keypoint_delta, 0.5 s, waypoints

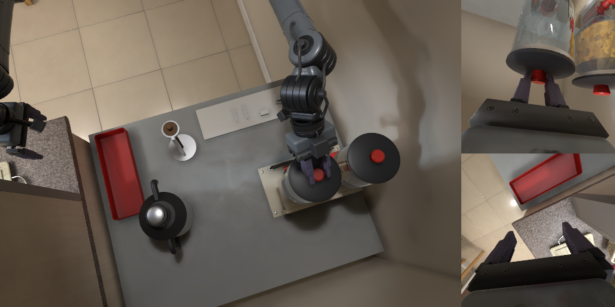R -501 782 215, 1 100 -1, 4 -1 -100, 94. L 201 718 108, 29 69 -66, 91 0 41, 30. Base. Camera 1111, 0 98 21, 100 0 0

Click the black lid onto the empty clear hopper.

R498499501501501501501501501 L501492498472502490527502515 B500500500
